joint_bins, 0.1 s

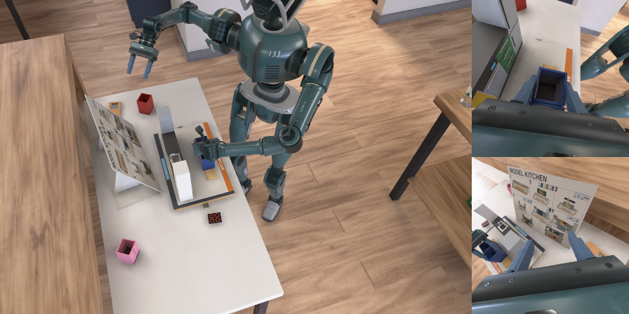R joints 122 125 -104 132 -95 60 -1, 355 -447 305, 76 12 -64, 16 -99 1, 68. L joints 70 9 -97 70 -54 62 -86, 382 -111 90, -49 -58 -66, -77 64 0, 53. Torso joints 487. Base. Camera 1227 547 1411, -52 -30 -80, -52 85 2

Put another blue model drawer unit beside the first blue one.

128 128 128 128 128 128 128 157 128 128 128 128 128 128 128 154 128 128 128 128
